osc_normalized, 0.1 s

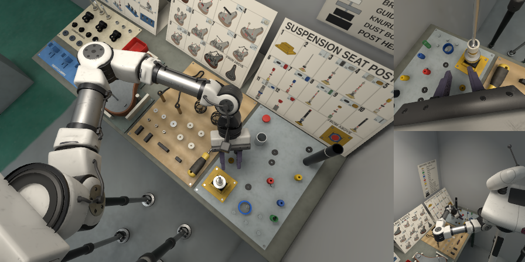R 534 -204 106, -49 -41 -77, -64 77 0, 37. Base. Camera 423 -233 790, 19 26 -95, 60 -80 -9

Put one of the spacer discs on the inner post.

[-0.016, -0.116, -0.055, 0.039, -0.049, 0.014, 0.38, 0.000, 0.000, 0.000]
